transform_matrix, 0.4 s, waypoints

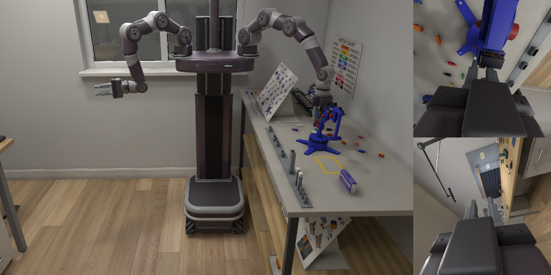R 303 -602 250, 35 -94 0, 8 3 -100, 26. L 426 493 139, -3 -2 -100, 3 -100 1, 21. Base. Camera 1900 -39 725, -91 0 -42, 0 100 -1
right matrix: -0.932 0.079 0.353 0.303 -0.352 0.030 -0.936 -0.602 -0.085 -0.996 0.000 0.250; gripper: 0.026
left matrix: 0.999 0.031 -0.033 0.426 0.031 -0.999 -0.016 0.493 -0.033 0.015 -0.999 0.139; gripper: 0.021
base: 0.000 0.000 0.000

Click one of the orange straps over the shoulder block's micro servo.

right matrix: -0.932 0.080 0.353 0.303 -0.351 0.030 -0.936 -0.602 -0.086 -0.996 0.000 0.250
left matrix: 0.997 0.024 -0.068 0.423 0.023 -1.000 -0.009 0.493 -0.068 0.007 -0.998 0.149
